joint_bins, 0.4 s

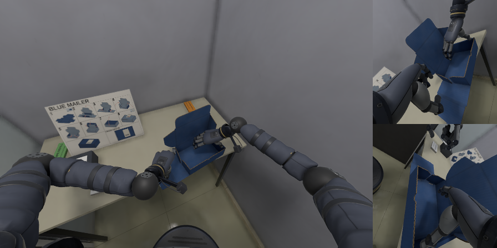R joints 47 32 -61 80 84 -60 -67, 546 -93 83, 17 2 -99, -9 100 1, 96, tips 15 -26 115, 21 119 115, 4 120 117, -13 121 113, -28 116 94. L joints 54 43 -99 135 -5 -84 90, 403 85 144, 25 -5 -97, -95 18 -26, 31, tips 16 -15 108, 16 -79 108, 6 -44 74, -10 -40 66, -21 -39 60. Torso joints 772. Base. Camera 130 4 703, 69 4 -73, 5 -100 0

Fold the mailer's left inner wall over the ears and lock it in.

120 108 125 88 131 141 98 255 128 128 128 128 128 128 128 128 128 128 128 128 128 128 128 128 128 128 128 128 128 128 84 128 128 128 128 128 128 128 128 128 128 128 128 128 128 128 128 128 128 128
